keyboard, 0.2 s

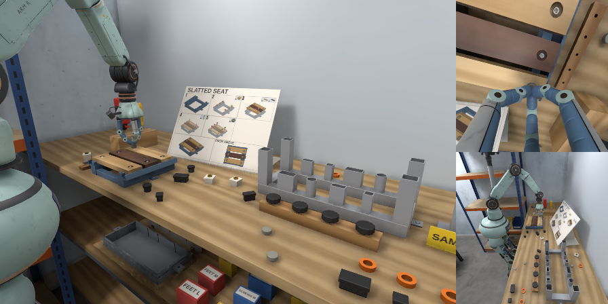R -362 273 1006, 0 100 -1, -60 1 80, 2, tips 0 -9 145, 7 4 144, -8 5 144. Base. Camera 354, 0 30 95, 100 2 0

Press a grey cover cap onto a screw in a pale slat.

> f6 x2 thumb 0 6 -3 index -8 -4 -5 middle 7 -5 -5
